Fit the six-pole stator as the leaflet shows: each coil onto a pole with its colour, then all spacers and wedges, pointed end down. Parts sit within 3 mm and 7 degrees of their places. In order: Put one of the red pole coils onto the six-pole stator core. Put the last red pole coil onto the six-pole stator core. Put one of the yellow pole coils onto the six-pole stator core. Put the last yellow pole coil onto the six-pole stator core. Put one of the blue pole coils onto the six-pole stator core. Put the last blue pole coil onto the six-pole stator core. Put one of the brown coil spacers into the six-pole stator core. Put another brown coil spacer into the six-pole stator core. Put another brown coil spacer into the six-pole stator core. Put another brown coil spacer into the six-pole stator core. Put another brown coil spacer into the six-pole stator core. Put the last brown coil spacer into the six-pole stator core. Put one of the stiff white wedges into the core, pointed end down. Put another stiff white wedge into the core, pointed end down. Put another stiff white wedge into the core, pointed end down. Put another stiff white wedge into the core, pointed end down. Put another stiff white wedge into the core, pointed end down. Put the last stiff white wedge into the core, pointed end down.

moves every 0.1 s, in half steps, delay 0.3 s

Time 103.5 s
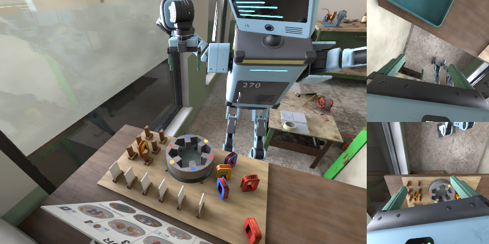C539 R498576432500600499598500482110e478538505 L674591343500600500402500519110e716555404

hold
R500494500e491506497 L500492500e501506496
R501480502498500501500e478506490 L501476502498500501500e503512491
R501462502e476494491 L501460502e503506489
R501448504498500501500e483476493 L501446502498500501500e497492490
R501440504e492464494 L501440502e491482490
R501448502e496458499 L501446502e491476497
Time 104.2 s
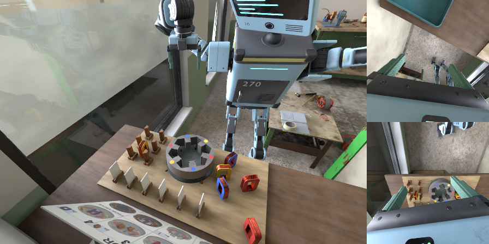C539 R498571432500600498598500482110e474539503 L674586343500600499402500519110e716556403

R499458503500500500500e499456503 L499456503500500500500e490472501
R500462500e500454506 L498462501e490470503
R500462500e504450505 L500464500e487470504
R499466498e506450505 L499470498e485474505
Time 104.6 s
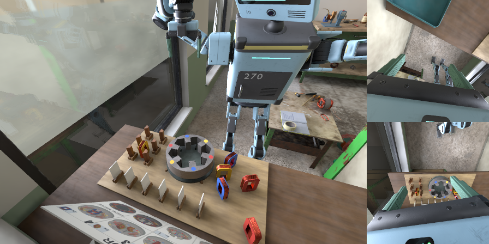C539 R498560433499600498598500482110e473530503 L674574344499600498402500519110e714551402

R498480494502500499500e504454501 L499486496502500499500e483480505
R499500492504500499500e500472494 L498508494504500499500e485498500
L498512494e491506497
R499506496 L501510497502500499500
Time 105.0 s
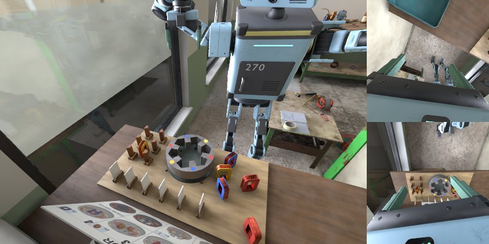C539 R498553433500600498598500482110e474519504 L674567343500600499402500519110e711545403

hold
hold
hold
B507502496
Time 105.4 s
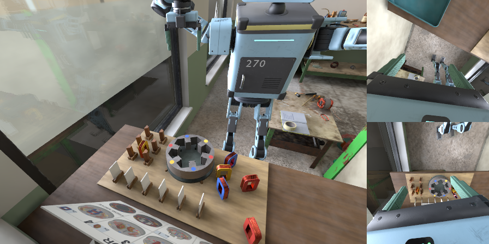C539 R498554432500600500598500482110e474518503 L674569342500600501402500519110e710546402

B519505490
B532507483
B544510476
B554512471
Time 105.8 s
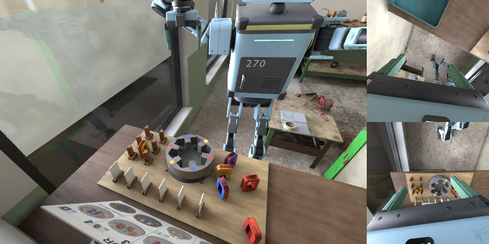C539 R497553431500600499598500480110e474518501 L672568340500600500402500521110e709546398

B559513468
B561513467
B560513467
B556513470
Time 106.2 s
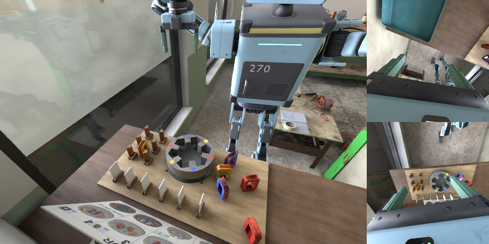C539 R493554417500600499596500473110e476518490 L660569312500600500404500528110e701546368

B549511474
B540509479
B527506485
B513503492
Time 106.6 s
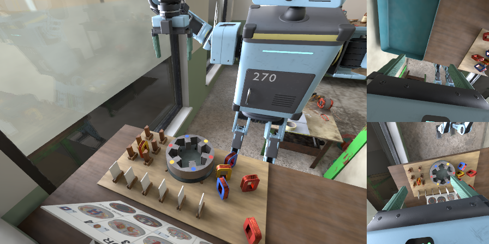C539 R487554402500600499593500464110e477518477 L644569282500600501407500537110e690546335

hold
hold
hold
hold
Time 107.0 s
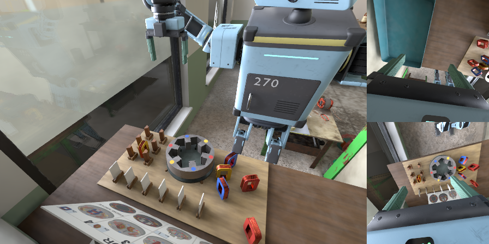C539 R484554398500600500592500461110e477518473 L637569273500600501408500540110e685546324

hold
hold
hold
hold
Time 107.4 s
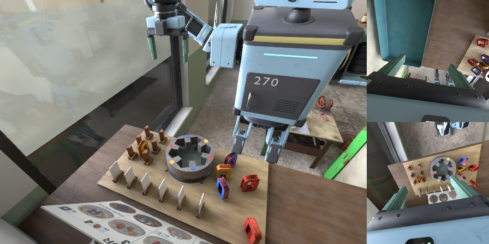C539 R485554399500600499592500461110e477518473 L638569274500600500408500540110e686546325

hold
hold
hold
hold
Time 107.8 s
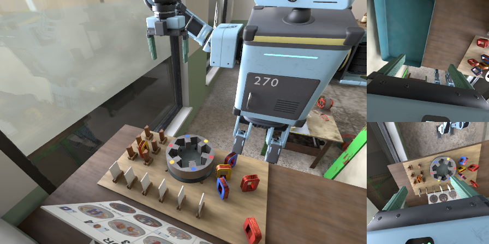C539 R485553399500600499592500461110e477518473 L638569274500600500408500540110e686546325

R499498503498504501500
R495496504496506501500
R493496504496508501500
R493496504496510501500
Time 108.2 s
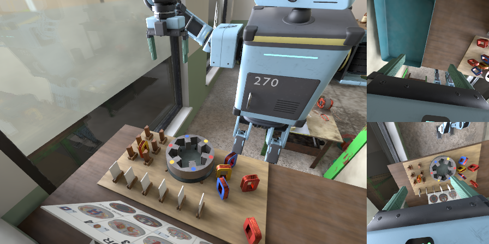C539 R484553399500600499592500460110e477518474 L638569274500600500408500540110e686546325

R494494506494512502500
R492494507492514502500e504504518
R488492508492516502500e506502519
R486492509492518502500e504506520
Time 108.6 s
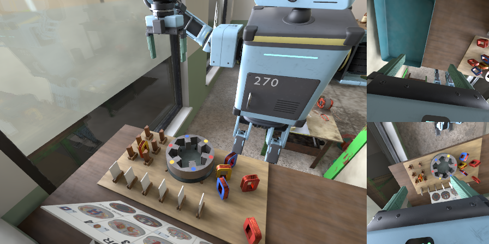C539 R483552400499600495589499454110e476520476 L638569274500600500408500540110e686546325

R486492509490520503500e502510520
R487490511489522504500e502512525
R487490511486524502500e502514525
R487490511486526502500e502518525
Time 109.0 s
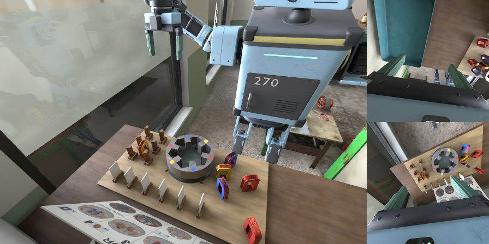C539 R480551402496599489582497442110e477521480 L638569274500600500408500540110e686546325

R485490511485526500500e501520523
R482490510485526500500e500522525
R484488509483528499500e500522525
R485490511483530499500e499524523
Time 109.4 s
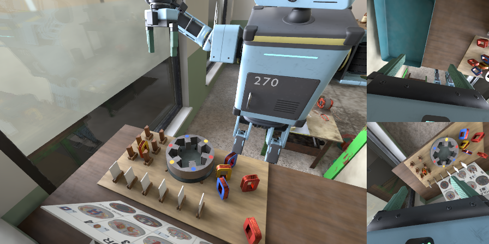C539 R477549404491598480569492429110e477525486 L638569274500600500408500540110e686546325

R484490509480530498500e499528523
R485488507480530498500
R487488506480532496500
R487488506477532495500
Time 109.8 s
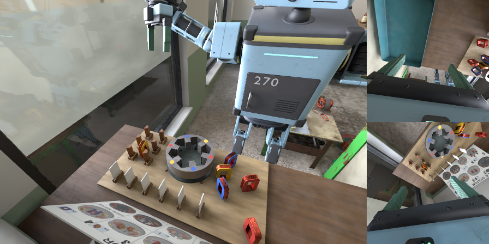C539 R474546406487594469552480417110e477531491 L638568274500600500408500540110e686546325

R487488504477530493500
R488486502477530493500
R491486499474530491500
R492484496474530491500e496532508
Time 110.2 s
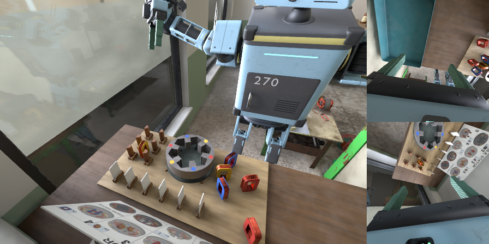C539 R471544407482589458531464412110e476538494 L638569274500600500408500540110e686546325

R494482494474528490500e492534502
R496480493474528490500e491532499
R498476492471526488500e491532499
R499478490470526486500e489532491
